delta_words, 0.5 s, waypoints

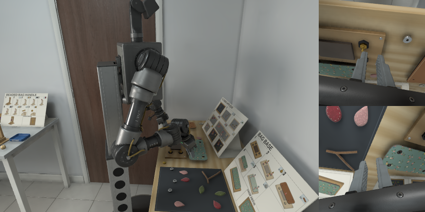R 162 607 876, 34 93 17, -45 0 89, 18. L 47 635 1231, 42 90 -10, 24 0 97, 18. Base. Camera 714, -1 34 94, 100 2 0

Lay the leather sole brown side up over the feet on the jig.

R right 0 tipaway 0 L left 1 tipaway 0 B446496570
